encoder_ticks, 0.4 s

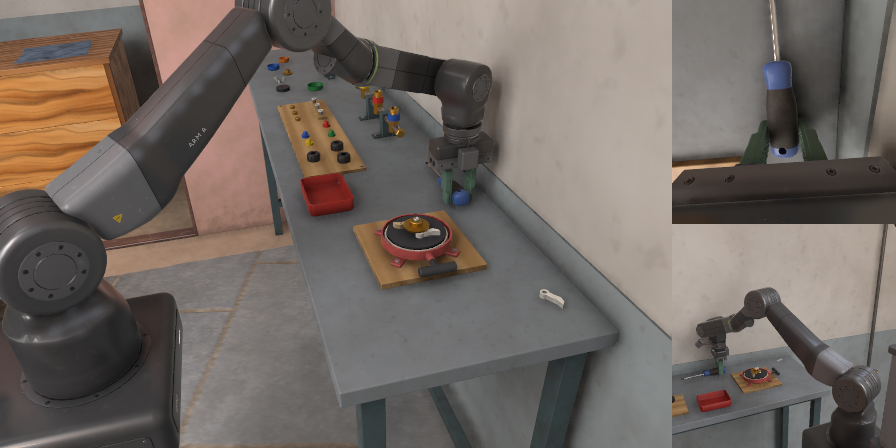R joints -27 68 42 0 70 118, 715 266 14, 0 0 -100, 100 -1 0, 32. Torso joints 470. Base. Camera 309 -584 542, 15 83 -53, 97 -22 -6
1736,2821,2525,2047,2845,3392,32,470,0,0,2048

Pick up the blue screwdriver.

1748,2767,2561,2006,2884,3391,26,470,0,0,2048
